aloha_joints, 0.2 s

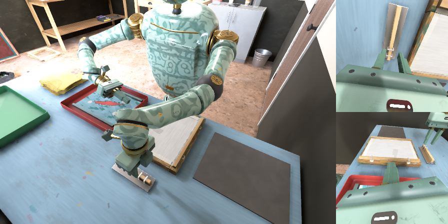R joints 75 51 -76 111 139 -41 109, 477 -39 900, 0 94 -34, 96 10 28, 0. L joints 94 13 -65 40 108 -119 -28, 689 195 868, 0 -2 -100, -100 3 0, 33. Torso joints 214. Base. Camera 861 386 1349, -64 -35 -68, -51 86 3
[1.649, 0.233, -1.134, 0.704, 1.881, -2.081, -0.487, 0.30, 1.314, 0.884, -1.334, 1.935, 2.419, -0.718, 1.908, 0.00, 0.214, 0.000, 0.000, 0.000]

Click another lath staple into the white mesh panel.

[1.652, 0.224, -1.135, 0.676, 1.862, -2.062, -0.484, 0.30, 1.314, 0.884, -1.334, 1.935, 2.420, -0.719, 1.908, 0.00, 0.214, 0.000, 0.000, 0.000]
